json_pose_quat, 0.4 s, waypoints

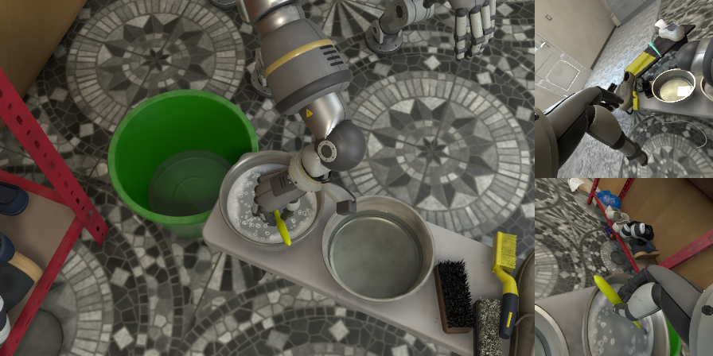R 617 -343 82, 4 -1 -100, -19 -98 0, 7, tips 12 28 105, 18 46 106, 4 48 106, -10 41 102, -24 42 92. L 542 -51 335, 0 0 -100, -100 0 0, 81, tips 13 10 103, 18 -89 104, 3 -89 105, -11 -90 102, -24 -88 86. Camera 971 -497 1052, -40 16 -90, 40 92 -1
{"right": {"position": [0.617, -0.343, 0.082], "rotation": [0.001, 0.995, -0.097, 0.021], "gripper": 0.007, "thumb": [0.012, 0.028, 0.105], "index": [0.018, 0.046, 0.106], "middle": [0.004, 0.048, 0.106], "ring": [-0.010, 0.041, 0.102], "little": [-0.024, 0.042, 0.092]}, "left": {"position": [0.542, -0.051, 0.335], "rotation": [0.000, -0.707, 0.707, 0.000], "gripper": 0.081, "thumb": [0.013, 0.010, 0.103], "index": [0.018, -0.089, 0.104], "middle": [0.003, -0.089, 0.105], "ring": [-0.011, -0.090, 0.102], "little": [-0.024, -0.088, 0.086]}}

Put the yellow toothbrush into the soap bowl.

{"right": {"position": [0.618, -0.343, 0.067], "rotation": [0.001, 0.995, -0.096, 0.022], "gripper": 0.000, "thumb": [0.014, 0.041, 0.101], "index": [0.017, 0.039, 0.103], "middle": [0.004, 0.044, 0.104], "little": [-0.023, 0.043, 0.092]}}
